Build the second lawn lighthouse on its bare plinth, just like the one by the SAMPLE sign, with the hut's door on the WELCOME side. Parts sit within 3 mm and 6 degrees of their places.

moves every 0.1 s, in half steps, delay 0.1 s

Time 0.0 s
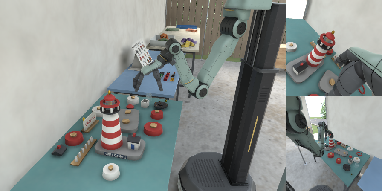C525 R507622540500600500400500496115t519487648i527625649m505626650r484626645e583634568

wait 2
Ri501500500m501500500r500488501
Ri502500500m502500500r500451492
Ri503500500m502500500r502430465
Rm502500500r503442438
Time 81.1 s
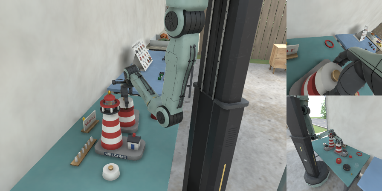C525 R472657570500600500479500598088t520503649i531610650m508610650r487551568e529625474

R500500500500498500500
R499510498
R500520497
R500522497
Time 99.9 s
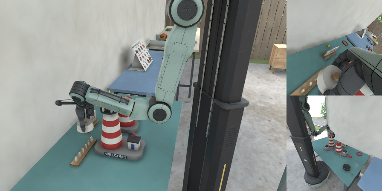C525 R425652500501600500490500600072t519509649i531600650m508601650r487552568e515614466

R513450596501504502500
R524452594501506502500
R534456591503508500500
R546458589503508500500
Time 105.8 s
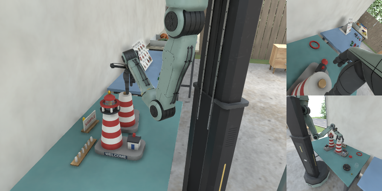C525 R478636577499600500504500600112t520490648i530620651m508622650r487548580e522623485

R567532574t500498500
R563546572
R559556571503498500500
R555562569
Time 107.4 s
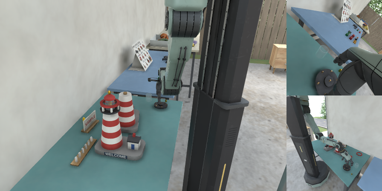C525 R531681637500600499504501600115t520487647i530623650m508626650r487548580e535609522

R506528508
R500510500
hold
hold
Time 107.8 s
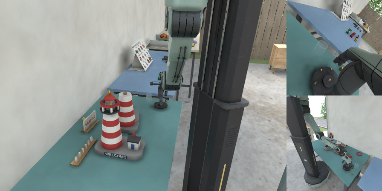C525 R534687640500600500504500600115t520487647i530623650m508626650r487548580e536605527

R500518503
R500536503502500499500
R500542503
R500540500t500506501i500499500m500498500
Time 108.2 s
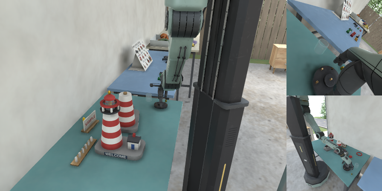C525 R534690640500600500504500600115t520487647i530623650m508626650r487548580e536604529

R500526500t500509501i500496500m500495500
R500514497i500497500
R500504500t499506500i501501499m500495500
Rt499500500i501507498m500495500
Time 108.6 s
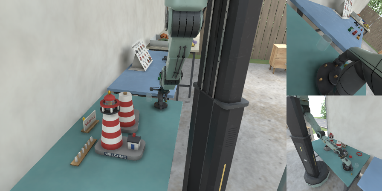C525 R534697640500600501504499600107t520494648i530617652m508622650r487548580e536600533

Rm500495500
Rm500495500
Rm500495500
Rm500499500
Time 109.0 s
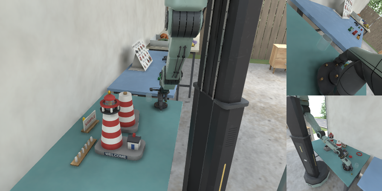C525 R534698640500600501504499600106t519493648i531621651m508616650r487548580e536600534

Rt500509502i500499500m500498500r500500499
Rt501517502i499496501m500495500r500500496
Rt501521502i499494502m500491500
Rm500490500r500500496
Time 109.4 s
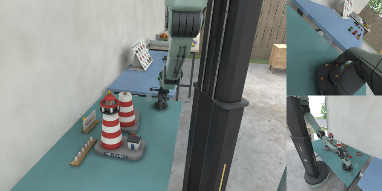C525 R534698640500600500504500600102t519496649i531618651m508616650r487548578e536600534

Rt500517501i500495501m500489500r500500497
Rr500500497
Rt499516501r500501497
Rr500501497
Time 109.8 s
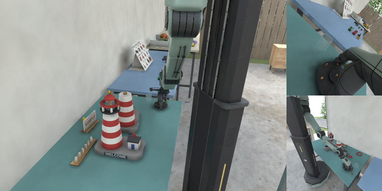C525 R534698640500600500504500600099t520499649i531618651m508616650r487548573e536600534

hold
Rr500501497
R500496500
R499486498
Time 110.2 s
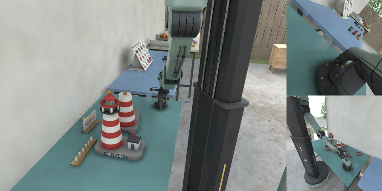C525 R534698640500600500504499600099t519499649i531618651m508616650r487550570e536600534

R497472497r500501498
R485456494
R474442493
R463440484498500501500
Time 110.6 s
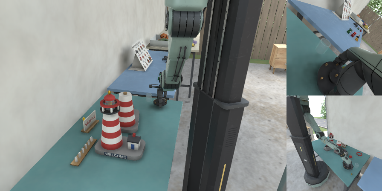C525 R532692640500600501504499600099t519499649i531618651m508616650r487551568e535604528

R457444473498502501500
R453448466
R450446456500502500500
R451444444498502501500
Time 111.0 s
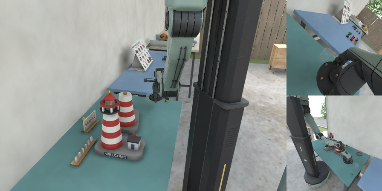C525 R522678633500600501505499600099t519499649i531618651m508616650r487551567e531611518

R450444437498504501500
R451442434
R451438434498502501500
R452436436497504500500
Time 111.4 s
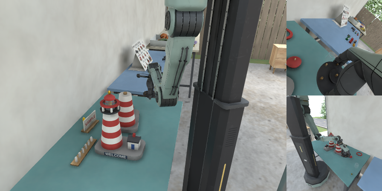C525 R511664619499600501508499600099t519499649i531618651m508616650r487551567e528618505

R450434437497504500500
R452432439
R450430440497502503500
R449430441
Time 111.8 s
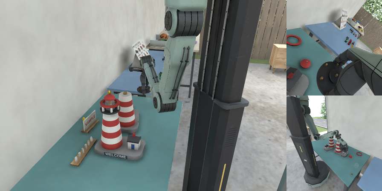C525 R500649605499600501510499599099t519499649i531618651m508616650r487551567e526621497

R446436438497504500500
R443442435497504500500
R441450432497504500500
R440458428497504500500
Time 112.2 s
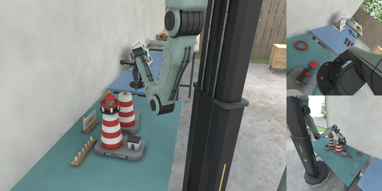C525 R490637593498600501513499599099t519499649i531618651m508616650r487551567e522621493

R437472425498504501500t498515501r500501500
R435484422498504501500
R446504435497504500500
R464524457497504500500
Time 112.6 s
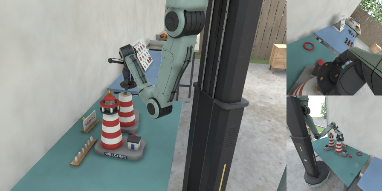C525 R475630574498600501517499599099t518499649i531618651m508616650r487552567e518622488

R481526477
hold
Rt501515501i499495501
hold
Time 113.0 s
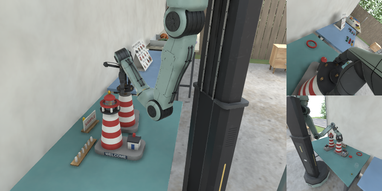C525 R471634570498600500518500598099t518499649i531618651m508616650r487552567e518623484

hold
R499506498500500503500
R499512498499502506500
R499512498
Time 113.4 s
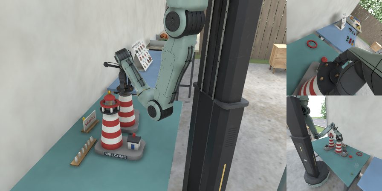C525 R471635570497600500518501598099t518498649i530618651m508615650r487552567e519623484

hold
R500506500
R500514500
R500518500
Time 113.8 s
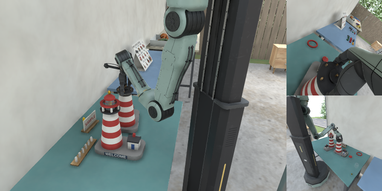C525 R471637570496600500519501598099t519498649i530618651m508615650r487552567e520623483

R500516500
R502510499
hold
R500500500
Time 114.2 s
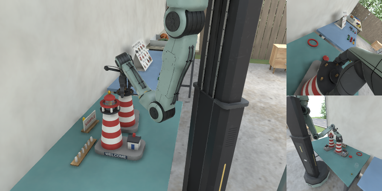C525 R471640570496600500519501598099t519499649i530618651m508615650r487552567e521624482

hold
Rt501514501
Rt500506501i500498500m500495500
Rt499500500i500501500m500501500
Rt500499500
R500498500i500501500m500501500
Rt500499500m500501500
Rt500499500i500501500m500502500
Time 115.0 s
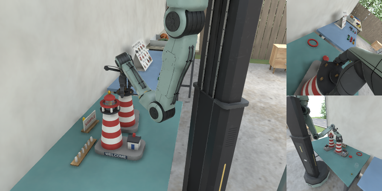C525 R471640570496600500519501598104t519496649i531620651m508617650r487552567e521624482

Rt500495500i500502499m500507500r500499502
Rt501491499i500504499m500508500r500498506
R500492500t501493499i500506498r500499506
R500480500i500508498r500499507
R500462500i500504499r500499506
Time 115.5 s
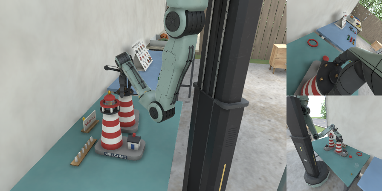C525 R471639570496600500519501598115t519487648i531622650m508625650r487550572e520624482

R500450500r500498505
R500450500r500499503
R500460500
R499476498
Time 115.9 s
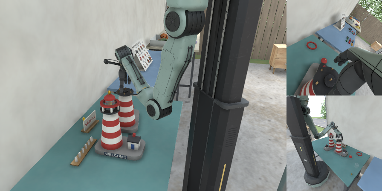C525 R471630570495600500519501598115t519487647i531626649m508626650r487548579e517622486

hold
hold
hold
Ri499500500m500497500
Ri496500500m499477497
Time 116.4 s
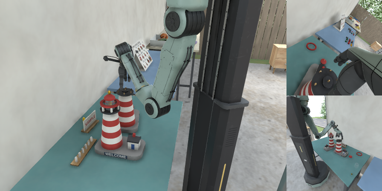C525 R471627570496600500519501598115t519487647i531625649m508626650r487548579e516622487

Ri492500500m498444479
Ri492499499m500435450
Ri493500499m501457447
Rm502485465
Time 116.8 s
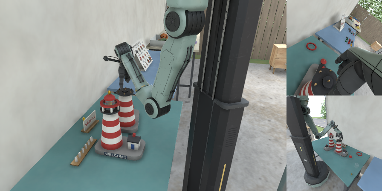C525 R471627570496600500519501598090t519487647i523625649m506568626r487548579e516622487

hold
Rm500499496
hold
hold
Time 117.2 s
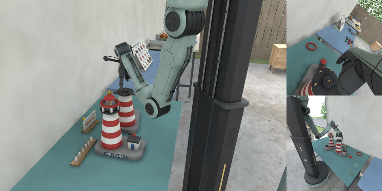C525 R471627570496600500519501598083t519487647i519625648m508553590r487548579e516622487

R481496487502502499500t500503501i500491502
R459494469502504499500t500506501i500487502
R435506453502504499500t500509501i500486501
R419520443502506499500t500510500i500488500
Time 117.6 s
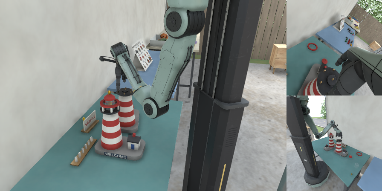C525 R465626566496600501521500598073t519492649i519614650m507552590r487549579e514621487

R413528437502508499500t500510500i500490500
R415534438499508498500t500510500i500490495
R419542437499508498500t500510500i501490489
R423548439500510500500t500510497i502490484
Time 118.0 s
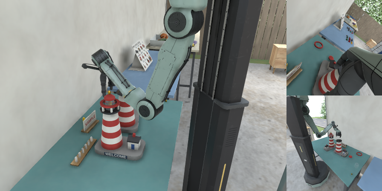C525 R446633552498600502527499596052t520505649i519599647m507552590r487549579e507621483

R430556441500516500500t500510490i502491486
R439568442500520500500t502511484i502491492
R452580446502522499500t502509483i502491497
R463588453500526500500t502509489i501494499
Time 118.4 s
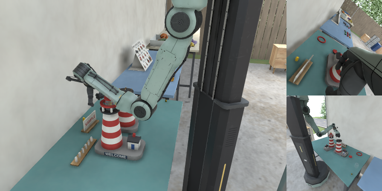C525 R431647539499600503539497592031t521519636i522586631m507552590r487549579e500619479

R467590454500530500500t500509496i500495500
R466586453500530500500t500509499i500496500
R467576454500528500500t500507500
R467568457500526500500t500502500
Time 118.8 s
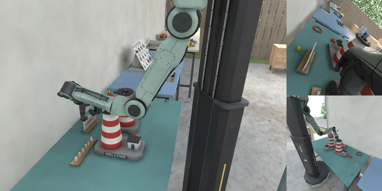C525 R424667529501600504558496581017t522530629i523580630m507552590r487548579e493616477

R476568455499526498500t500501500i500499500
R496576451497528500500t500502500
R514578457498526501500t500501499i500497499m500500499
R519570473500516500500i500499500m501500500
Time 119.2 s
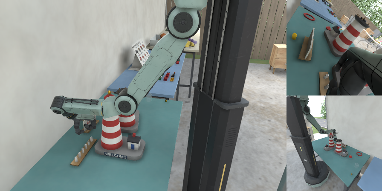C525 R421683518503600503574495567013t522533629i523579630m507552590r487548579e482611476

R517550489499506498500t500501500i500499500
R510524497t501505499i501496499m500500498r500500498
Rt500501500i500501500m499500500r500500501
R500500500r500500501
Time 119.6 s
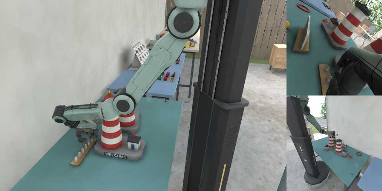C525 R424692516504600503577495563009t522536628i524576630m508552588r487549578e480610476

R500500500
R500508500
R500528503
R500538503t500502500i500498500
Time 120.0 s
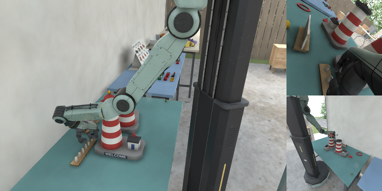C525 R424694516504600503577495563012t522535628i523578630m507552589r487549580e480610476

R498526501t500504500i500495500
R500510500
Rt500503500i500495500
Ri501495500
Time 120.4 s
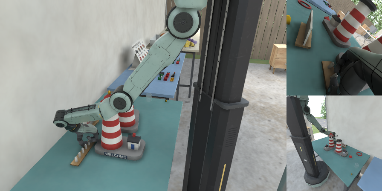C525 R424699516504600503577495563006t522538628i524574630m507552589r487549580e477608476

R500500500i501495500
Rt500502500i501495500
Rt500503500i500495500
Rt500504500i500495500
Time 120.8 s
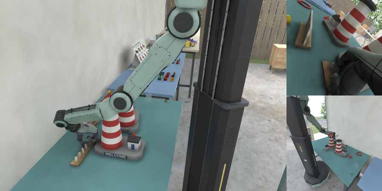C525 R424699516504600503577495563002t522540628i525569631m507552589r487549580e477608476

Rt500501500i500499499r500500499
Rt501502498i501497497m501500497r500500496
Rm501500496
Rt501504498i501495498r500500496
